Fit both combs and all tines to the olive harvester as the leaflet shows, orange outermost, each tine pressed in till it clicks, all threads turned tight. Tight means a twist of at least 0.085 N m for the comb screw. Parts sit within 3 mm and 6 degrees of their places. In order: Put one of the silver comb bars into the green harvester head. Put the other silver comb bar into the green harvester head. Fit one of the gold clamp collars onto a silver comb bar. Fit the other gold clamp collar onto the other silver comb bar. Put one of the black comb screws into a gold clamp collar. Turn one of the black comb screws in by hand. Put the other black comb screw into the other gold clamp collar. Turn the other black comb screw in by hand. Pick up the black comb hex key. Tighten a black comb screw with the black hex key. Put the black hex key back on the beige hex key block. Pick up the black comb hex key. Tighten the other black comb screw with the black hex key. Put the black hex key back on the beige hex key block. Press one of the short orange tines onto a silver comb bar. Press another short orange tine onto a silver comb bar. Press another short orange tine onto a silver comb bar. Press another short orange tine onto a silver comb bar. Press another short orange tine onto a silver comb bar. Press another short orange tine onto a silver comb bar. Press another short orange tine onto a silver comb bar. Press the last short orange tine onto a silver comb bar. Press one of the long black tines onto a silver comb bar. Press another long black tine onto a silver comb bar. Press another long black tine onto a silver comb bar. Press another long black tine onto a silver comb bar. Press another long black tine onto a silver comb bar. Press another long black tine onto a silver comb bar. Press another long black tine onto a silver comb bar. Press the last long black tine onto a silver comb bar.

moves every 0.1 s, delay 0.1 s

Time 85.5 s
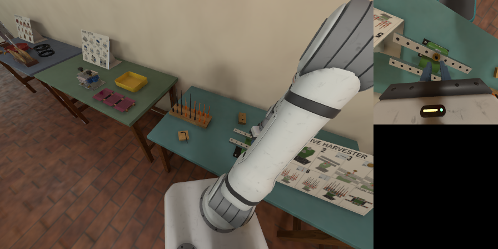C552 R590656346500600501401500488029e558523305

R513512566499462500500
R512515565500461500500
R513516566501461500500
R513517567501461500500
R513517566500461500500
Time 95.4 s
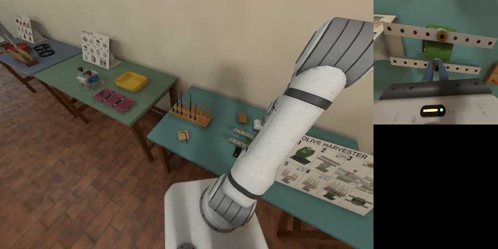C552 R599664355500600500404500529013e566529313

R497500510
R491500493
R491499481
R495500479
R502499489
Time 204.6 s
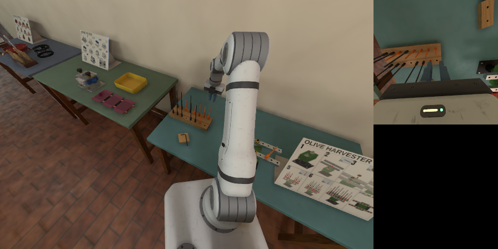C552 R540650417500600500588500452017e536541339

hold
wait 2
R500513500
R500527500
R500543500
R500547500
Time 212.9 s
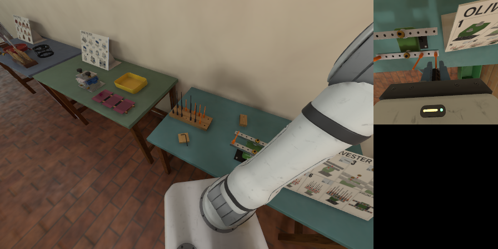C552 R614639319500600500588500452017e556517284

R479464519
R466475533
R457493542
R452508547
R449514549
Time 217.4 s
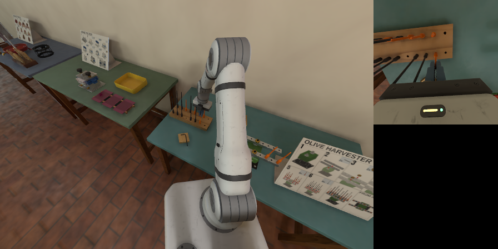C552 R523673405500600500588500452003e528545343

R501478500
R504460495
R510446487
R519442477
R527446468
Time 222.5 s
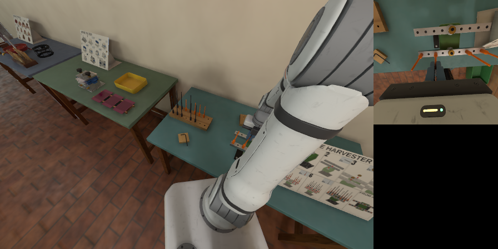C552 R576643340500600501588500452003e543515287

R500497500499500500514
hold
hold
hold
R500500500
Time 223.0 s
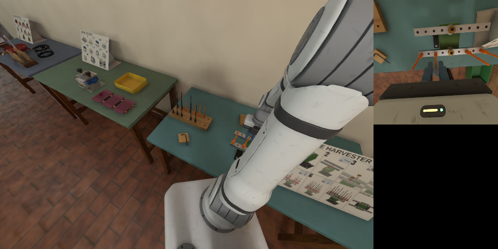C552 R576643340500600500588500452017e543515287

hold
R500497500
R500486500
R498474502
R491471515
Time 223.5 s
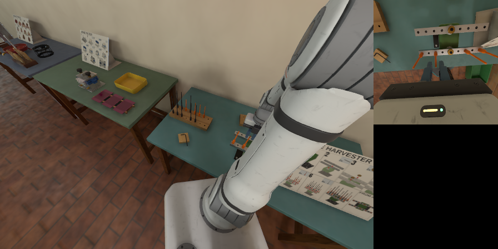C552 R576638340500600500588500452017e541514283

R482476532
R475492548
R471506555
R469515557
R468516557501500501500
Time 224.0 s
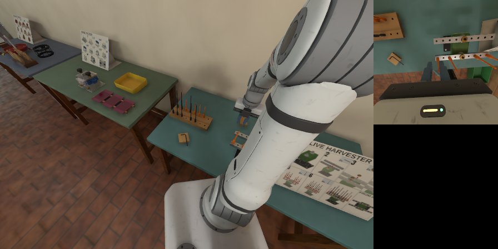C552 R564634362501600499588499452017e541517295

R468516557
R468515557
R468516558
R468516558
R469516558
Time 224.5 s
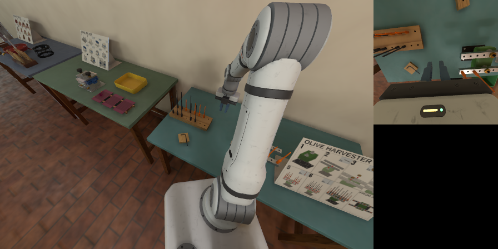C552 R548642391500600499588499452017e539526318

R469516558
R469515556
R471514553
R478511541
R486508527
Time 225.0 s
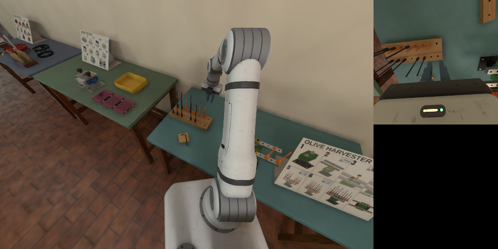C552 R534649417500600499588499452017e533540338

R493504514
R496502507
R499501504
hold
hold
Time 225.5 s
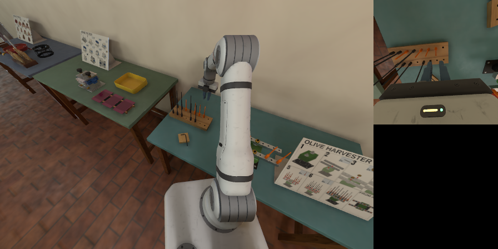C552 R531650421500600500588500452017e532543341

R500500499
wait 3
R500512500
R500526500
R500542500
R500547501
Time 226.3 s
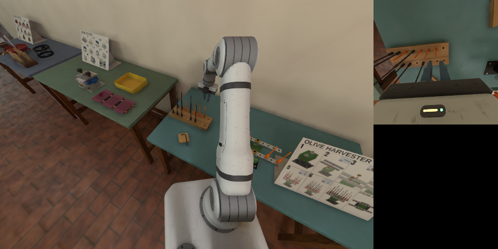C552 R531657421500600500588500452017e532547345

R500543500
R500531500
R500516500
hold
hold
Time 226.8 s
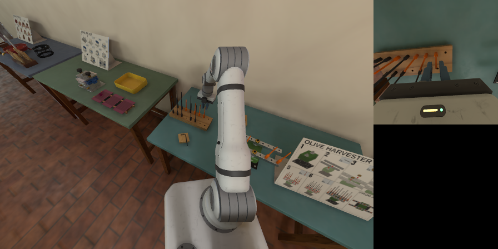C552 R531673421500600500588500452017e532554350

hold
hold
R500500500500500500482
hold
hold
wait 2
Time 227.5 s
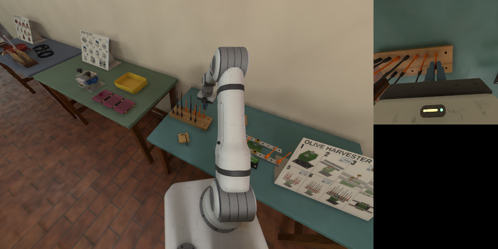C552 R531673421500600500588500452004e532554350

hold
R500497499
R500486499
R503474497
R515465487
R528465475
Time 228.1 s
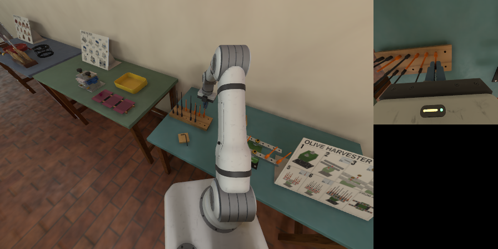C552 R532666420500600500588500452003e533548346

R540470465
R545477459
R547481457
R547482457
R547482457
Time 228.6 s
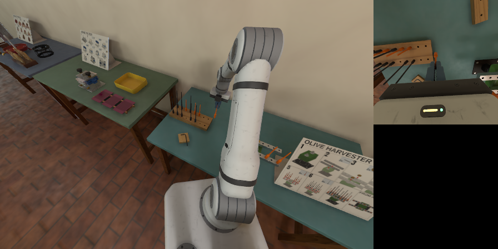C552 R553653402500600501588501452003e543534329

R548482458
R548481458
R548481457
R547482457
R548482457
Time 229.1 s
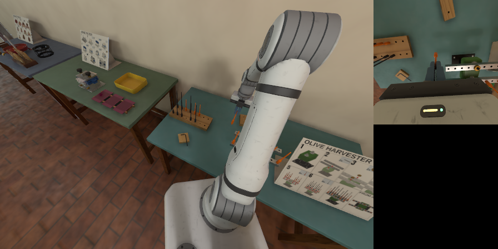C552 R576644381499600501588501452003e551525313

R548482458
R548482457499500499500
R548482457
R548482457
R548481458
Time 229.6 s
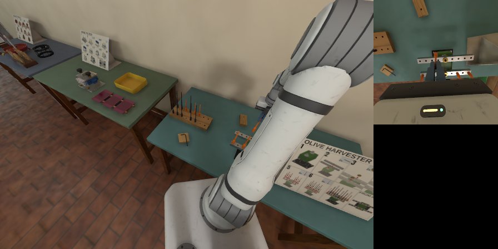C552 R600635360500600501588501452003e556520299

R548482458
R547486458
R544493461
R531503474
R516512487
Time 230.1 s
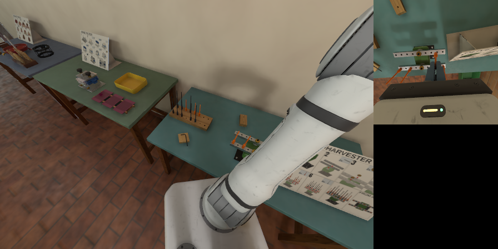C552 R622629340500600501588501452003e561520291

R506513496
R502508498
R501503499
hold
hold
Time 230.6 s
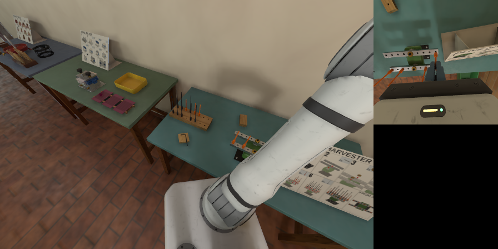C552 R625633337500600500588500452003e563521292

hold
hold
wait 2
R499506498
R498512496
R498515497
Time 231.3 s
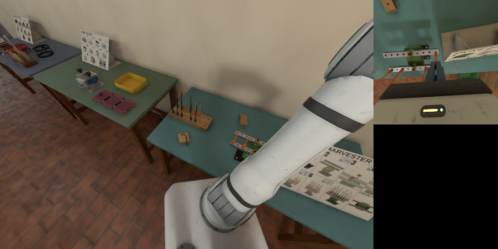C552 R624635337500600500588500452003e564521293

R499514499
R499514500
R500513500
R500512500
R500511500
